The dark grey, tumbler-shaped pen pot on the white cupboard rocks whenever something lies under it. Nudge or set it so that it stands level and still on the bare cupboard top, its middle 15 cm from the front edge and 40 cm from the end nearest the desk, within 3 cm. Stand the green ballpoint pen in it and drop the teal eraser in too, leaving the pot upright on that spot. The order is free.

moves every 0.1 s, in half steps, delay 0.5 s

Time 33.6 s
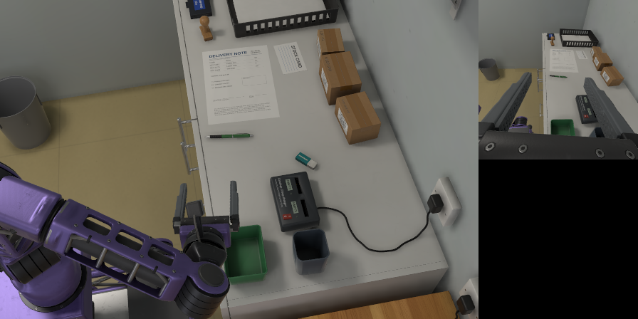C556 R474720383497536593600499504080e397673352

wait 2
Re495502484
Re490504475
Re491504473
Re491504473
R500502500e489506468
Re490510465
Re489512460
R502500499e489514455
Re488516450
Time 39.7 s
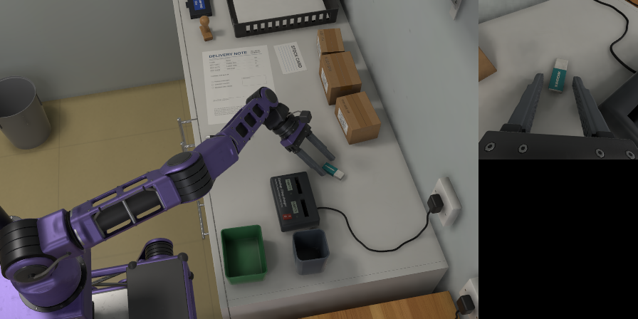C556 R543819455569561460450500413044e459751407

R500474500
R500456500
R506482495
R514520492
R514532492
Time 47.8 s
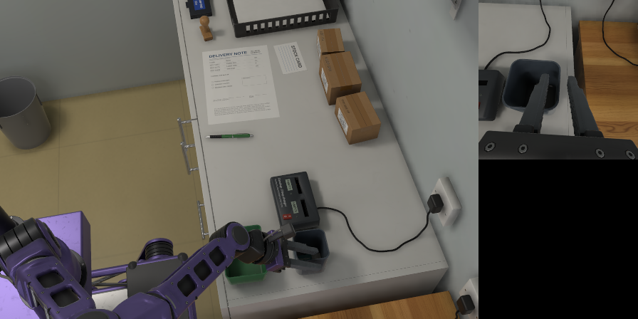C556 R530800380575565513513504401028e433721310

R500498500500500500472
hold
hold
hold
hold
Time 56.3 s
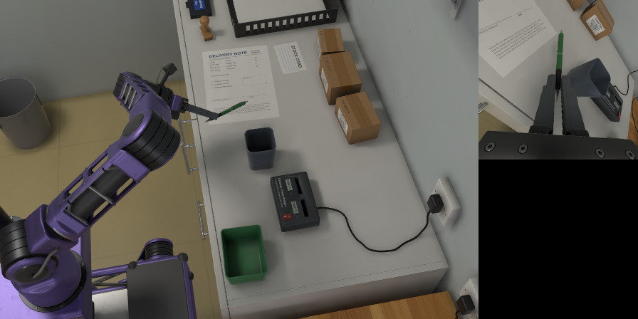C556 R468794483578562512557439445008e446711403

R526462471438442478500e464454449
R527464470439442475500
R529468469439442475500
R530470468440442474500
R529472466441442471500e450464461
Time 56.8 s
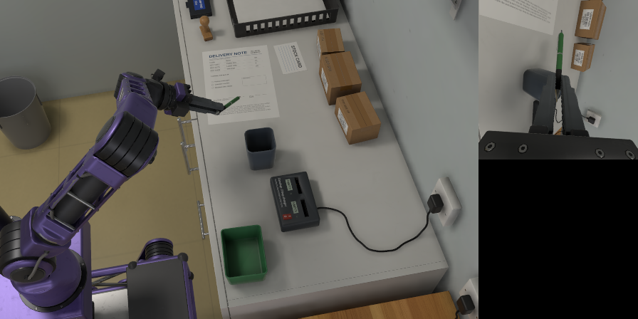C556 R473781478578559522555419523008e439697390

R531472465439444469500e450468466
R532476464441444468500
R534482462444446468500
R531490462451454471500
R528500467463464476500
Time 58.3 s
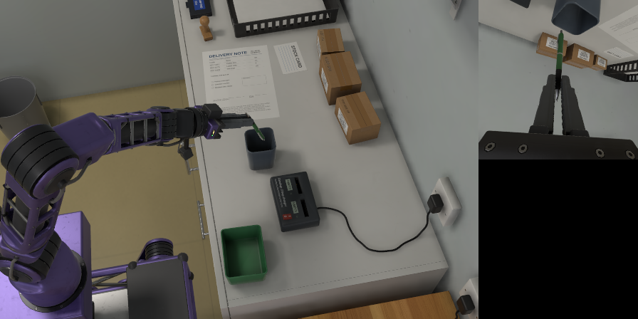C556 R492766457573553544444510582008e413677369

R498584501e581560504
R499564498e558548505
R500542500
R500526500
R500512500
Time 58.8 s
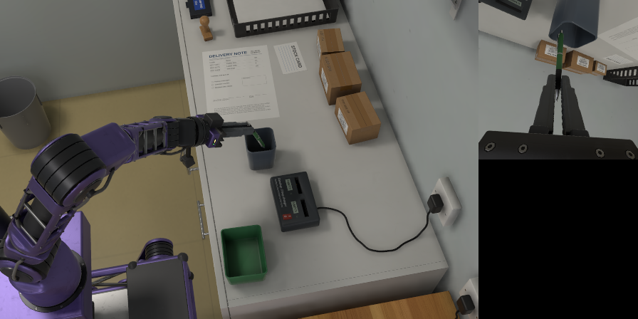C556 R492775457573553543444509582008e426683368

hold
R500500500
hold
R500500500500500500532
hold
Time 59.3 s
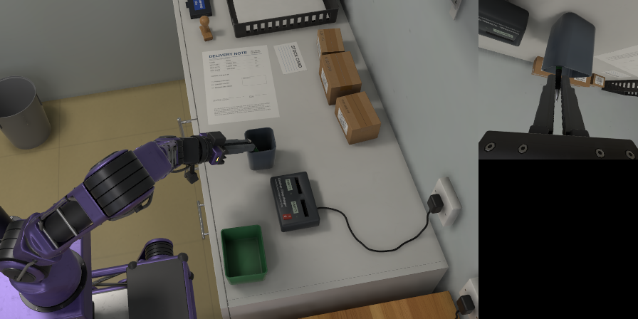C556 R492793457573553544444509582008e441695369

hold
hold
hold
hold
R496498498
R484488490
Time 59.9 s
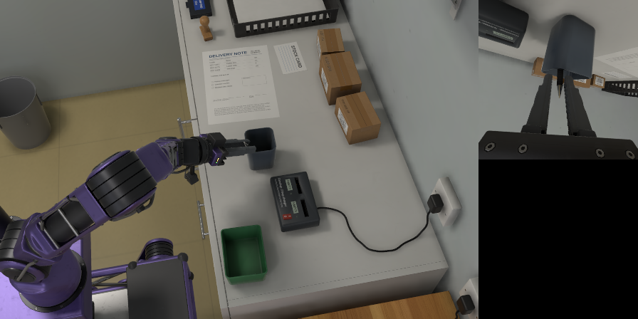C556 R492794457573553544444509582025e441695369

R469474481
R456458474
R453446474e422440480
R466432481e408438484
R484428490
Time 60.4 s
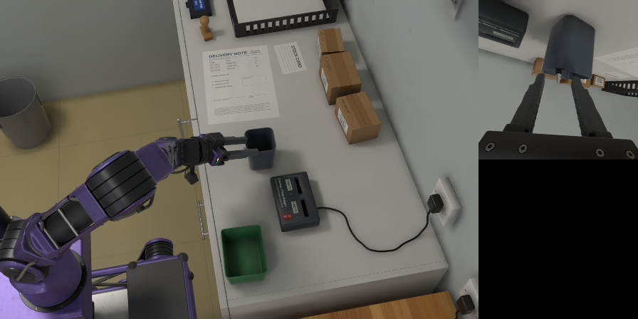C556 R491794457573553544444509582040e441695369

R493438498
R497456500
R501476502
hold
hold
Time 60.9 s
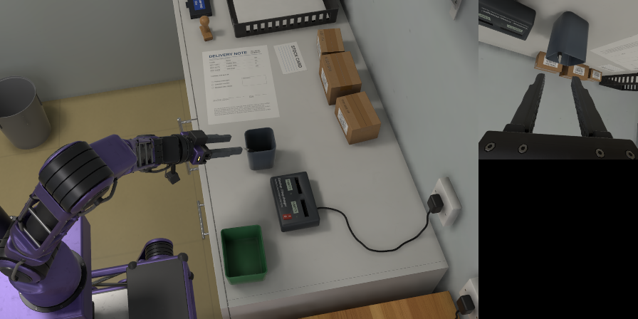C556 R481781451573553544444509582040e423682365

hold
hold
hold
hold
hold
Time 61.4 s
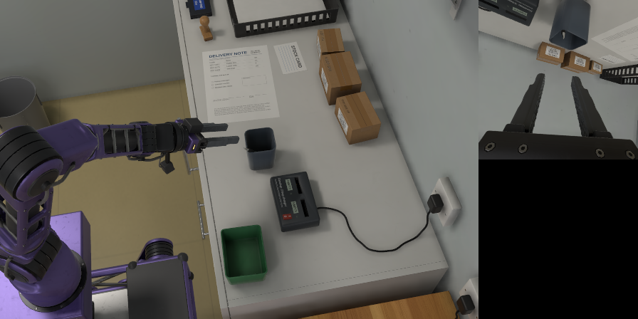C556 R481771450573553544444509582040e408674367

hold
hold
hold
hold
hold
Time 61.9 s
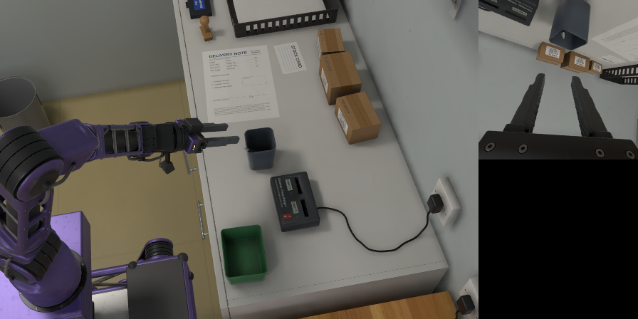C556 R481771450573553544444509582040e408674367

hold
hold
hold
hold
hold
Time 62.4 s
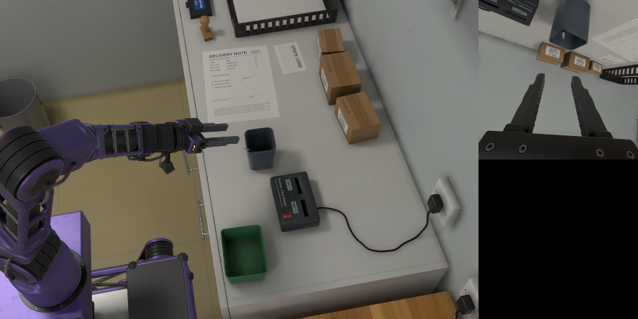C556 R481771450573553544444509582040e408674367

done
